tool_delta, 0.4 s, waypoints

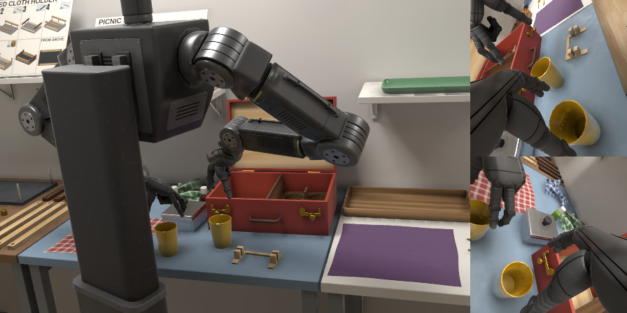R -84 500 1328, 0 100 0, -53 0 85, 81, tips 12 -10 103, 20 89 104, 5 90 105, -8 34 56, -18 33 50. L -241 553 1311, 0 100 0, -98 0 -18, 81, tips 12 9 104, 20 -89 105, 5 -88 105, -8 -34 55, -18 -33 50. Base. Camera 1468, -2 29 96, 100 8 0

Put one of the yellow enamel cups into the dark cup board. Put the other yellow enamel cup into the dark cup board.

R500502515500500500490t500514503i500492502m500492500r500500498l500500499 L501500507500500501500t500500500i500500500m500501500r500500499l500500500 B500500500
